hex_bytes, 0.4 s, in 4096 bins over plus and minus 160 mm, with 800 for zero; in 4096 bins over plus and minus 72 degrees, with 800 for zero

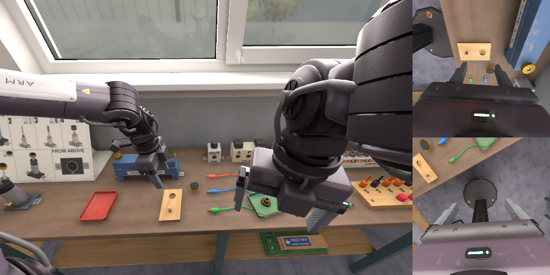R 117 267 139, 0 100 0, 95 0 -31, 110. L -145 409 337, 14 99 1, 3 -1 100, 64. Base. Camera 549, 0 60 80, 100 0 0

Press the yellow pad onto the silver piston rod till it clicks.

8038068018008008000004E7956B167FA7E57B36B4800800800
